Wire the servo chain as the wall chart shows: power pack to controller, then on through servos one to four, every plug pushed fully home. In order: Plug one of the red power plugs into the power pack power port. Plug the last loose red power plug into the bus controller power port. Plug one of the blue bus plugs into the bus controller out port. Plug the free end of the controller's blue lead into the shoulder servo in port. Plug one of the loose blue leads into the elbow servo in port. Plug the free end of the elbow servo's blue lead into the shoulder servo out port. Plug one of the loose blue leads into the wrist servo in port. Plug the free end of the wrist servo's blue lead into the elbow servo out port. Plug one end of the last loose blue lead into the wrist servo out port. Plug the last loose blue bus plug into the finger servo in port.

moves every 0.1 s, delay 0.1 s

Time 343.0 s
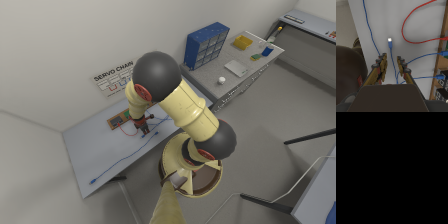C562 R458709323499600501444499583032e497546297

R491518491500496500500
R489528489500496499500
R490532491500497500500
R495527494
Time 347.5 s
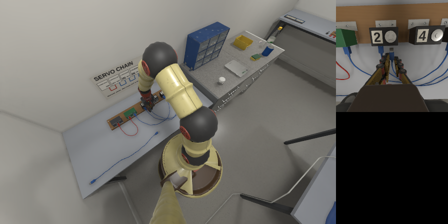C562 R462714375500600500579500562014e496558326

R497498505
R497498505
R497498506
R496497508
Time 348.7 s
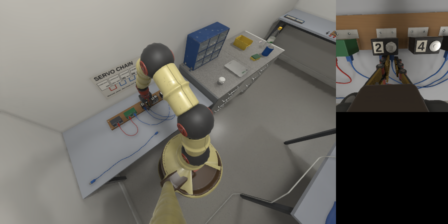C562 R459714379500600500579500562014e495560329

hold
R501498500500500500514
R501498500500500500507
hold
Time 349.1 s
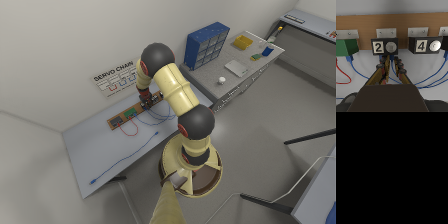C562 R459714378500600500579500562014e495559328

hold
hold
hold
R504494495
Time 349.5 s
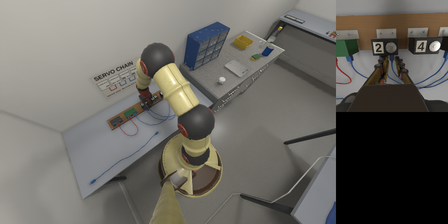C562 R459714378500600500579500562021e495559328

R509484489
R513480482501506501500
R514484474501516501500
R514491467500526500500
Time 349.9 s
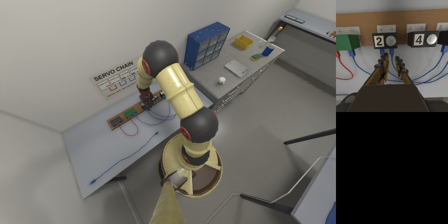C562 R462709374500600501581500559021e499554323

R513497465499535500500
R513501463499539500500
R513501461499540500500
R513500461499541501500
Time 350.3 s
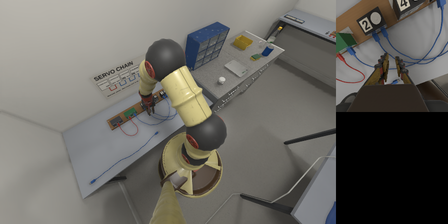C562 R467708360500600501599500515021e502549315

R514500461499541501500
R514501462499540501500
R513501464499538500500
R511501470499532500500
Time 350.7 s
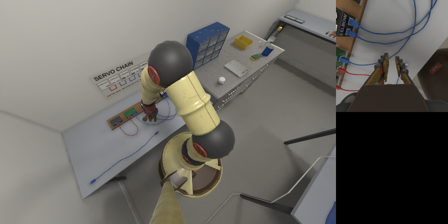C562 R472708343499600501590501456021e505546306

R507499480500522500500
R505499489500512501500
R503499496499505501500
R502499499499501500500
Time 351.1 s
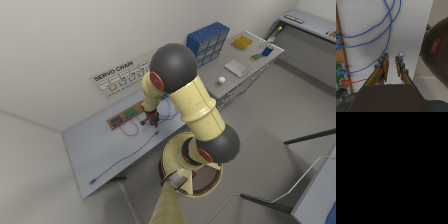C562 R475709334499600501569502427021e507544302

hold
hold
R501506488500500500511
R502516477
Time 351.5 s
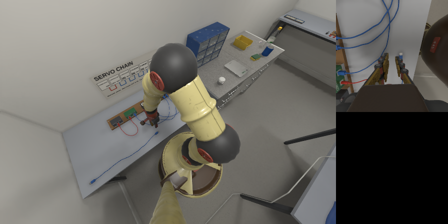C562 R475709334499600501569501427021e506544302

R502527470499501500500
R501532471
R501528482
R501520493
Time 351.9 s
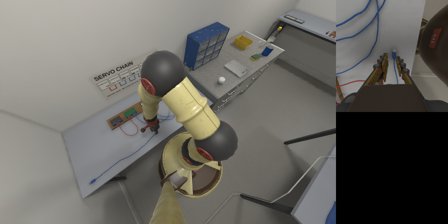C562 R475720323500600500568500427029e499550304

R502509499
hold
R501498499
hold
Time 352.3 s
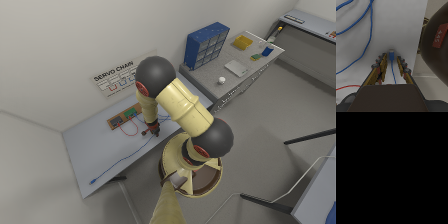C562 R476725321500600500568500426032e495554306

R501499500500500500468
hold
hold
hold
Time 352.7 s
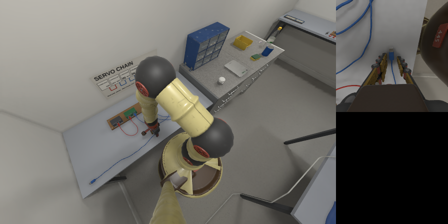C562 R476726321500600500568500427032e495554306

hold
hold
hold
hold
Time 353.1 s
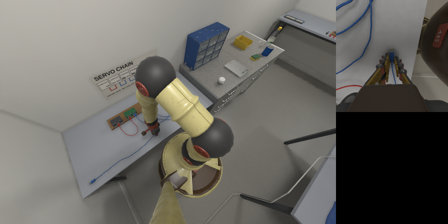C562 R476726321500600500568500426015e495554306

hold
hold
R501497500500499500500
R501488500500495500500
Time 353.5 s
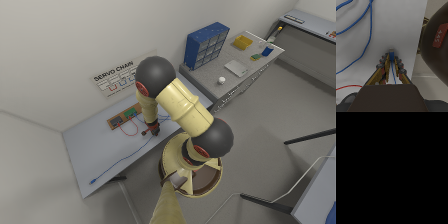C562 R476726321500600500568500427014e495554306

R503478502500490500500
R508470511500483500500
R516468522500478500500
R524476537500478500500
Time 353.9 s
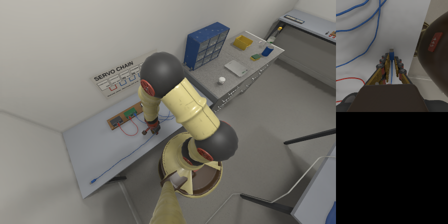C562 R477718323499600500578501438014e502549302

R530487547500479499500
R533493552501481498500
R533495552501482498500
R534495551501482499500
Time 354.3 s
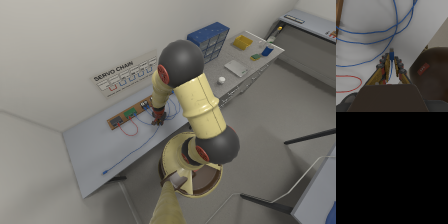C562 R490711344499600499595501468014e513546310

R535495551502482499500
R534495552502483499500
R534495552501482498500
R534495552501482498500
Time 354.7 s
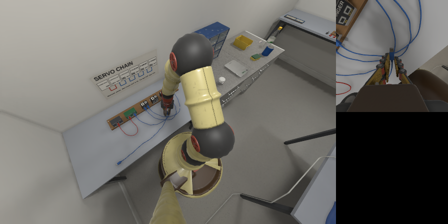C562 R501709363498600500600502490014e519547317

R533495552501482499500
R533495551501482499500
R534495552502483499500
R534495552502483499500
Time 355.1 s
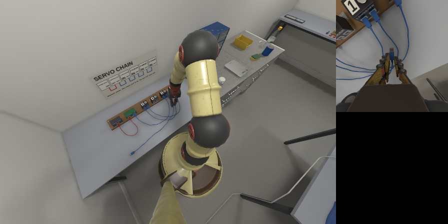C562 R517707388499600500598501521014e527552330

R532496551501482499500
R526502546501481499500
R517508541501481499500
R503516532501482499500
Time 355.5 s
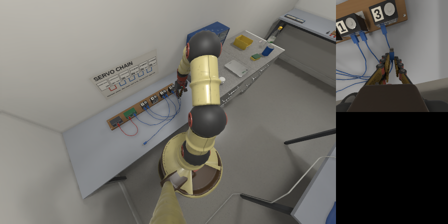C562 R529708409499600500589501546014e532559342

R491519524501485499500
R488513515501491499500
R490504510
R494499505
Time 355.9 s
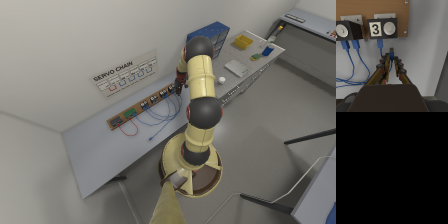C562 R527714418500600500579500561014e531566348

R498498501501500501500
hold
hold
hold
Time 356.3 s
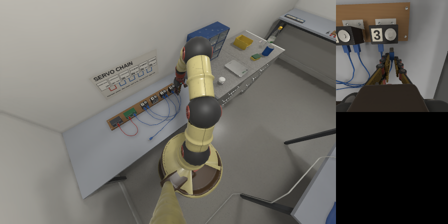C562 R525714420499600501579500562014e530566349

hold
R499498498
R499498498
R499498498
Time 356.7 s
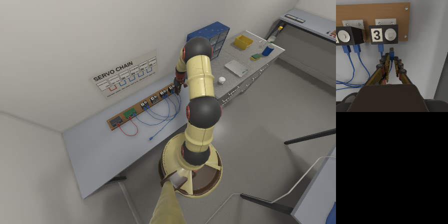C562 R525714420499600501579500561014e530566348

hold
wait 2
R498498502500499500500
R496498505
R495498506
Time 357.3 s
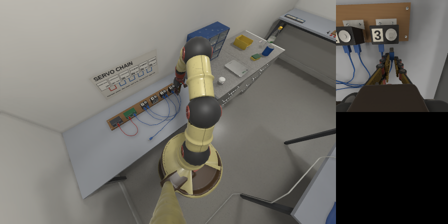C562 R525714420499600501579500562014e530566349

R496499505
R496498505
R495497505
R495497505
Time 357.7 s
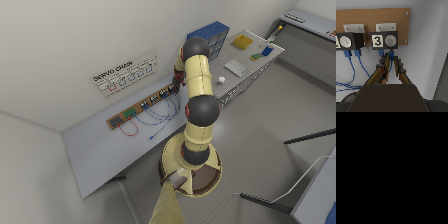C562 R523714423499600500578500562014e529568350

R494497506
R493495507
R492494509501500500500
R493494509
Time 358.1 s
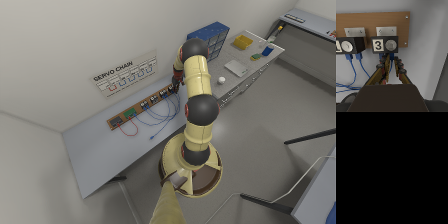C562 R521714425500600499579500562014e527569352

hold
R498496502
R501497499
R501498498
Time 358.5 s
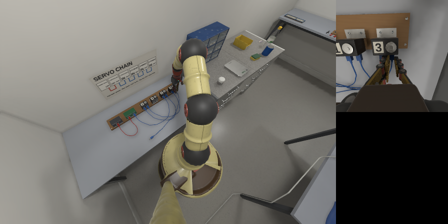C562 R520714426501600499579500562014e526570353

hold
hold
R500497498500500500514
R500497498500500500507
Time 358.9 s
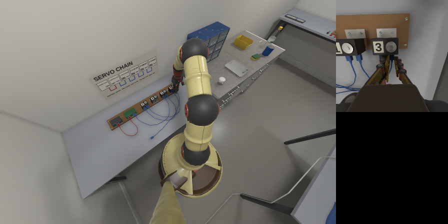C562 R521714425500600500578500562014e528569351

hold
hold
hold
hold
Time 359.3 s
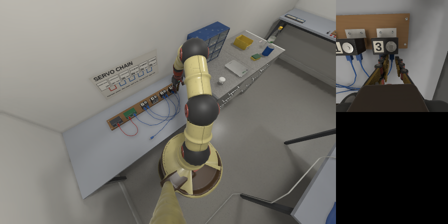C562 R521714425500600500578500562021e528569351

R502494496
R506485490
R506480483501498500500
R500483477500495500500
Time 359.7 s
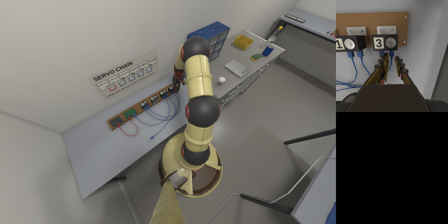C562 R523710422500600500578500562021e529566349

R487489469500489500500
R473495461500482500500
R465499454499478500500
R462500450499476500500
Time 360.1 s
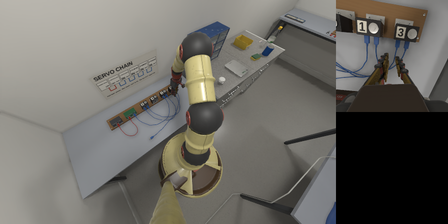C562 R513707406500600501561499579021e524557338

R461500449500475500500
R461500448500475500500
R461499448499475500500
R461499448499474501500
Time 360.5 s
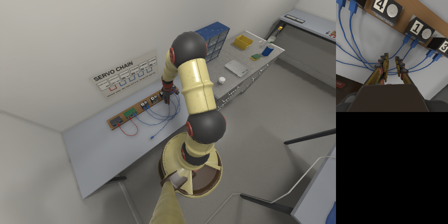C562 R499708387500600502532498595021e518553330

R460500449499474501500
R461501449499475501500
R461500450499475501500
R461500449499475501500
